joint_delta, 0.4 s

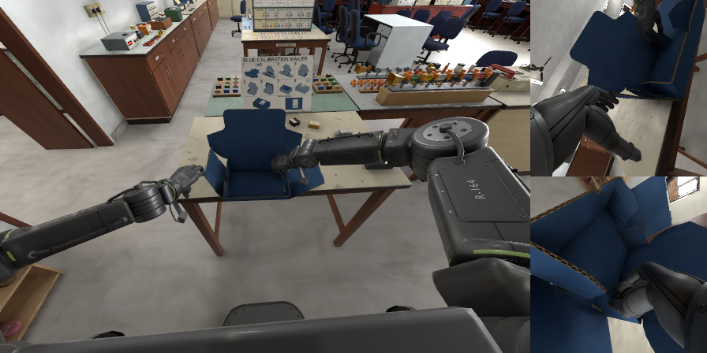R joints 91 31 -123 85 80 -18 -20, 599 -100 53, 38 -15 -91, 26 97 -5, 0, tips 14 30 104, 18 42 105, 3 42 105, -10 43 101, -25 33 88. L joints 52 67 -76 126 11 -45 48, 505 206 120, 46 10 -88, -77 55 -34, 81, tips 13 7 104, 17 -86 105, 3 -86 105, -11 -87 102, -23 -85 87. Torso joints 777. Base. Head -4 50. Camera 125 -3 594, 64 -5 -76, -7 -100 0

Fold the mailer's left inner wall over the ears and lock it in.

R478498511483549490456500t500515495i499491497m501494498r500499500l502506504 L354387533529171380686500i500500500m500500500r500500500l500501500 T497 B500500500
